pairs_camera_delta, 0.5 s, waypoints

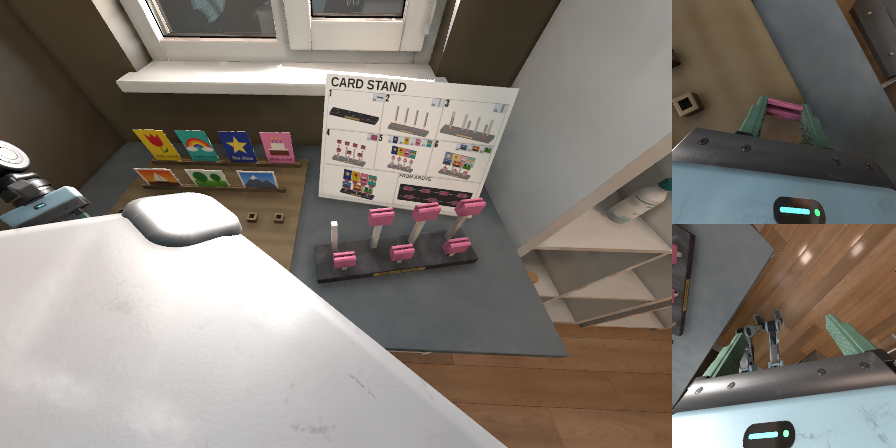R 362 154 128, 0 58 81, 78 51 -36, 110. L -568 45 520, 45 78 42, -66 61 -43, 44. Base. Head 38 54. Camera 481, 0 -59 -81

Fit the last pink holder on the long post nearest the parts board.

R: position x=+0 y=+0 z=+0 | L: position x=+2 y=-9 z=-12 grip=-10 | base forward=+0 left=+0 turn_left=+0.0
